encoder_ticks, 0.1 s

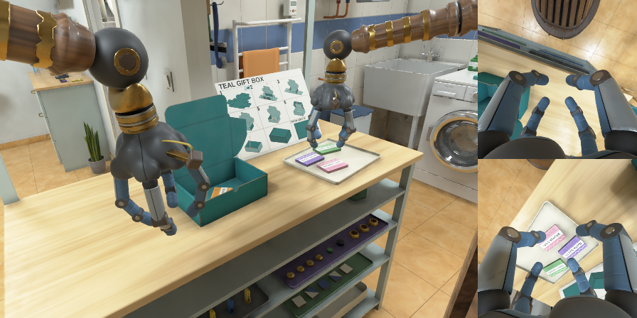R joints 80 62 -113 104 57 -77 36, 540 -423 981, 0 1 -100, 100 -3 0, 70, tips 0 -45 179, 62 0 179, 0 45 179, -62 0 179. L joints 58 79 -132 132 51 -61 59, 400 177 1037, 1 -14 -99, -89 45 -7, 55, tips 0 37 179, 37 0 179, 0 -38 179, -37 0 179. Torso joints 624. Base. Camera -68 329 1377, 75 -49 -44, -57 -82 -4
2954,2758,763,3230,2698,1174,2454,70,0,-45,179,62,0,179,0,45,179,-62,0,179,2703,2947,547,3556,2630,1351,2725,55,0,37,179,37,0,179,0,-38,179,-37,0,179,624,0,0,2048

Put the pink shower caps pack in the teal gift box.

2969,2741,754,3173,2686,1208,2444,69,0,-45,179,63,0,179,0,45,179,-62,0,179,2703,2947,546,3554,2630,1352,2724,55,0,37,179,38,-1,180,0,-38,179,-37,0,179,624,0,0,2048
